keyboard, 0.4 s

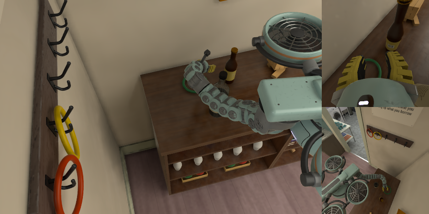R 181 1062 1019, 48 58 66, 81 -1 -58, 46. Camera 1262, -5 81 58, 100 7 0

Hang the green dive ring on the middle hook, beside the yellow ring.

> f38 x2
